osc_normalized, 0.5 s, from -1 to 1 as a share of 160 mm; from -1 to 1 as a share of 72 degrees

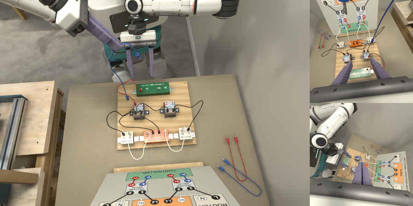R 385 -121 487, 24 49 -84, 97 -17 19, 2. L 343 -50 234, 52 -16 -84, -29 -96 0, 70. Base. Camera 780 -145 930, -38 13 -91, 36 93 -2

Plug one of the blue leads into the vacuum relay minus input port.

[0.095, 0.288, 0.030, 0.173, 0.081, -0.067, 1.00, 0.000, 0.000, 0.000, 0.000, 0.000, 0.000, -0.10, 0.000, 0.000, 0.000]
